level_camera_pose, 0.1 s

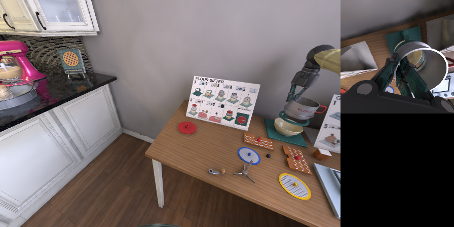R 697 352 635, 0 100 0, 57 0 -82, 7. Base. Camera 1396, 0 58 81, 100 0 0
R674588409500600500557500418007 B500500500

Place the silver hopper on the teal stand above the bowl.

R674588409500600500557500418000
